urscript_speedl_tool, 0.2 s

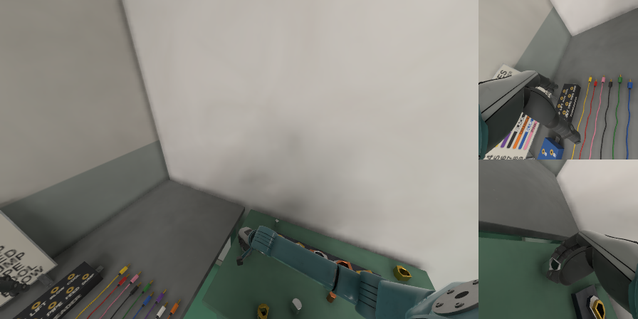R 27 653 391, 0 100 1, -37 0 93, 24, tips 15 27 124, 24 66 126, 7 66 125. L -471 433 113, 0 100 0, 42 0 -91, 96, tips 15 12 123, 21 -106 124, 4 -106 125. Base. Head -25 30. Camera 690, 0 50 87, 100 0 0

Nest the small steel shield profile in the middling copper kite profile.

speedl(in_tool([0.000, 0.000, 0.000, 0.00, 0.00, 0.00]), a=5) # right
rq_move(229) # right
set_thumb([0.000, 0.000, 0.000]) # right
set_index([0.000, 0.000, 0.000]) # right
set_middle([0.000, 0.000, 0.000]) # right
speedl(in_tool([0.000, 0.000, 0.000, 0.00, 0.00, 0.00]), a=5) # left
rq_move(0) # left
set_thumb([0.000, 0.000, 0.000]) # left
set_index([0.000, 0.000, 0.000]) # left
set_middle([0.000, 0.000, 0.000]) # left
set_base([0.000, 0.000, 0.00])
set_head([0.00, 0.00])
